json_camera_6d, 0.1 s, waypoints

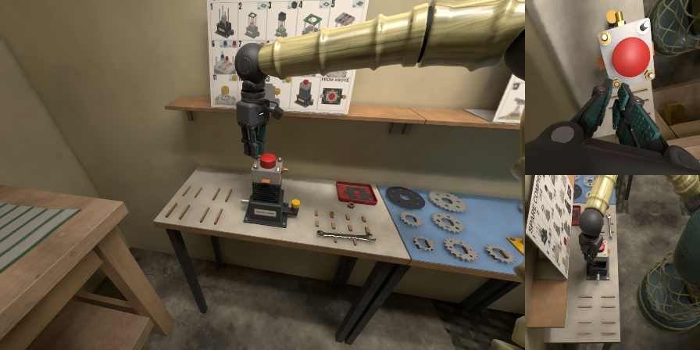R -27 -76 609, -2 82 57, -66 42 -62, 12. Camera 509, 0 -82 -57
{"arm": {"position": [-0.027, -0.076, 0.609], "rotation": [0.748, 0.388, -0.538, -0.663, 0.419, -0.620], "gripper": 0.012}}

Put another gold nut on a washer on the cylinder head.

{"arm": {"position": [-0.018, -0.078, 0.615], "rotation": [0.313, 0.548, -0.776, -0.950, 0.173, -0.261], "gripper": 0.000}}
